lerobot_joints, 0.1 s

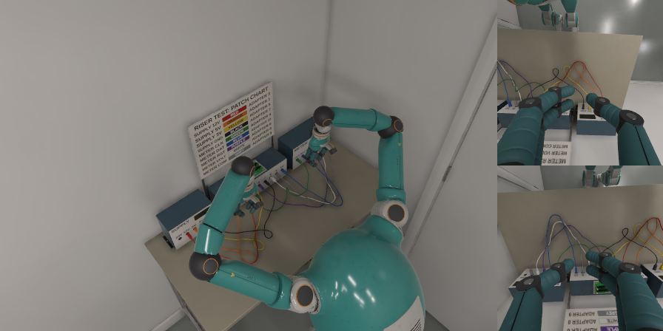R joints 144 75 -73 103 125 -110 -23, 401 -185 1192, 7 0 -100, -1 100 0, 16, tips 0 -17 145, 12 16 147, -12 16 146. L joints 156 76 -83 102 132 -110 -23, 372 186 1221, 6 1 -100, 0 100 1, 16, tips 0 17 145, 12 -16 146, -12 -17 147. Torso joints 412. Base. Camera -299 598 2305, 57 -37 -74, -62 -78 -8
{"right_j1.pos": 143.9, "right_j2.pos": 74.8, "right_j3.pos": -73.2, "right_j4.pos": 103.1, "right_j5.pos": 124.9, "right_j6.pos": -109.9, "right_j7.pos": -23.3, "right_grip.pos": 13, "right_thumb_x.pos": 0.0, "right_thumb_y.pos": -17.3, "right_thumb_z.pos": 145.4, "right_index_x.pos": 11.5, "right_index_y.pos": 16.2, "right_index_z.pos": 146.8, "right_middle_x.pos": -11.5, "right_middle_y.pos": 16.0, "right_middle_z.pos": 146.4, "left_j1.pos": 156.1, "left_j2.pos": 75.8, "left_j3.pos": -83.3, "left_j4.pos": 102.3, "left_j5.pos": 131.7, "left_j6.pos": -110.0, "left_j7.pos": -23.3, "left_grip.pos": 13, "left_thumb_x.pos": 0.0, "left_thumb_y.pos": 17.2, "left_thumb_z.pos": 145.5, "left_index_x.pos": 11.5, "left_index_y.pos": -15.8, "left_index_z.pos": 146.4, "left_middle_x.pos": -11.5, "left_middle_y.pos": -16.5, "left_middle_z.pos": 146.8, "t1.pos": 411.5, "forward.pos": 0.0, "left.pos": 0.0, "turn_left.pos": 0.0}

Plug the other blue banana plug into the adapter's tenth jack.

{"right_j1.pos": 147.2, "right_j2.pos": 74.3, "right_j3.pos": -71.5, "right_j4.pos": 102.3, "right_j5.pos": 128.6, "right_j6.pos": -113.1, "right_j7.pos": -20.0, "right_grip.pos": 13, "right_thumb_x.pos": 0.0, "right_thumb_y.pos": -17.7, "right_thumb_z.pos": 145.5, "right_index_x.pos": 11.5, "right_index_y.pos": 16.0, "right_index_z.pos": 146.9, "right_middle_x.pos": -11.5, "right_middle_y.pos": 15.6, "right_middle_z.pos": 146.3, "left_j1.pos": 156.1, "left_j2.pos": 75.7, "left_j3.pos": -83.2, "left_j4.pos": 102.3, "left_j5.pos": 131.7, "left_j6.pos": -110.0, "left_j7.pos": -23.3, "left_grip.pos": 13, "left_thumb_x.pos": 0.0, "left_thumb_y.pos": 17.3, "left_thumb_z.pos": 145.5, "left_index_x.pos": 11.5, "left_index_y.pos": -15.9, "left_index_z.pos": 146.3, "left_middle_x.pos": -11.5, "left_middle_y.pos": -16.1, "left_middle_z.pos": 146.1, "t1.pos": 411.5, "forward.pos": 0.2, "left.pos": 0.0, "turn_left.pos": 0.0}
